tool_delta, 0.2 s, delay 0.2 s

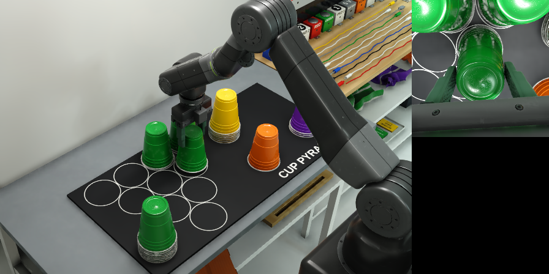R -17 1024 1202, 0 100 -1, 71 0 70, 66. Base. Camera 1143, 1 65 76, 100 -2 0

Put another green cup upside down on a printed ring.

R500500513499500500520
